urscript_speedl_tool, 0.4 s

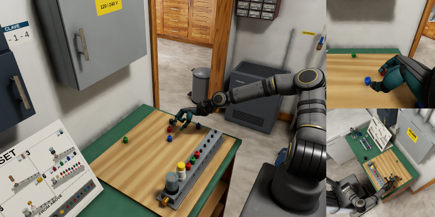R 53 678 854, -54 73 -42, -57 4 82, 20, tips 13 17 104, 13 62 105, 5 37 62. Base. Camera 1579, -1 57 82, 100 2 0

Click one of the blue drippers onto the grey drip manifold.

speedl(in_tool([-0.020, 0.009, 0.018, -0.01, 0.00, 0.00]), a=5)
rq_move(194)
set_thumb([0.000, 0.000, 0.000])
set_index([0.000, 0.000, 0.000])
set_middle([0.000, 0.000, 0.000])
set_base([0.000, 0.000, 0.000])
